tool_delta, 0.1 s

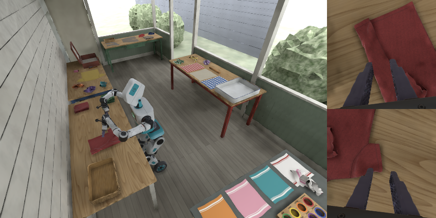R -771 1316 1468, -6 100 -6, -60 1 80, 34. L -740 1315 1180, -36 93 -10, -27 0 96, 34. Base. Camera 1506, -3 64 77, 100 5 0

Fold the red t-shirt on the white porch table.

R495500519502498499500 L526525532500509504500
